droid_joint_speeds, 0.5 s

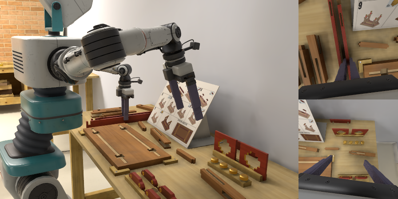R joints 39 106 -25 125 -83 81 -137, 366 -442 238, 30 -8 -95, -26 -97 0, 128. L joints 80 40 -92 93 -98 82 -133, 490 202 33, 0 0 -100, -11 -99 0, 12. Torso joints 338. Base. Camera -282 -1159 494, 55 80 -22, 83 -56 1

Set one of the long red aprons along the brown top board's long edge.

[0.00, 0.00, 0.01, 0.00, 0.00, 0.01, 0.00, 0.00, 0.24, 0.19, 0.06, 0.53, 0.18, 0.22, 0.31, 1.00, -0.002, 0.000, 0.000, 0.000]
